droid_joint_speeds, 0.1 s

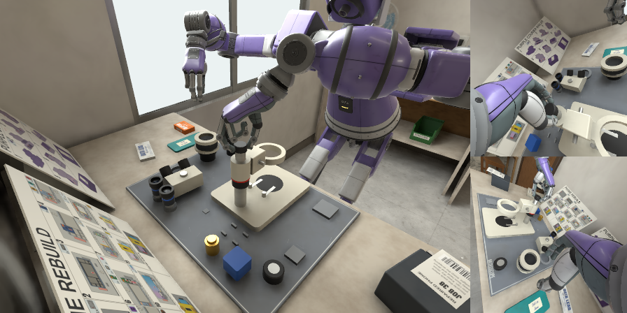R joints 67 81 -13 117 99 -77 -9, 447 -310 218, 0 -1 -100, 76 65 0, 54, tips 15 13 125, 23 82 125, 6 81 125, -10 40 66. L joints 134 31 -91 96 83 -61 29, 571 1 208, -1 1 -100, -76 65 1, 25, tips 16 -27 124, 24 -66 125, 6 -67 125, -10 -42 56. Torso joints 344. Base. Camera 932 361 514, -58 -60 -55, -72 69 -1

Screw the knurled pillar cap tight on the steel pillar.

[0.01, -0.01, 0.00, 0.00, 0.00, -0.01, 0.00, 0.43, 0.000, 0.000, 0.000, 0.000, 0.000, 0.000, 0.000, 0.000, 0.000, 0.000, 0.000, 0.000, -0.37, -0.19, 0.49, -0.80, 1.17, -0.42, -2.69, 0.90, -0.002, -0.012, -0.001, 0.000, 0.000, 0.000, -0.009, 0.009, 0.000, 0.000, 0.000, 0.000, 0.000, 0.000, 0.000, 0.00]
